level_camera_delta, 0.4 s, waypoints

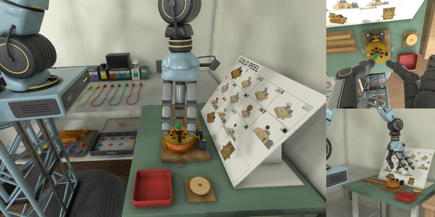R 43 255 457, 1 100 -1, -12 -1 -99, 29, tips 0 -28 175, 30 125 157, 0 25 178, -30 125 157. Camera 420, -2 47 88, 100 4 0

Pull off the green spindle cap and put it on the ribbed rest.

R495502517501534500501t500500500i500500500m500500500r500500500
